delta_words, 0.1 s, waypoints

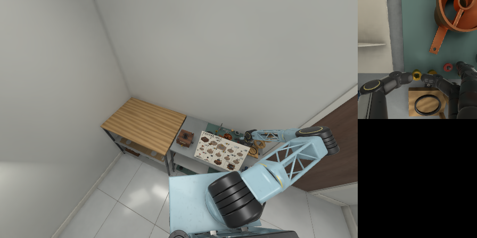R 633 1146 564, 2 100 4, 43 -4 90, 17, tips 0 -22 158, 30 101 173, 0 18 160, -30 100 174. Base. Camera 1187, 0 77 64, 100 0 0

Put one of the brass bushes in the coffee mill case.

R up 62 away 2 close 15t500503499i500500500m500495498r500500500 B500500500
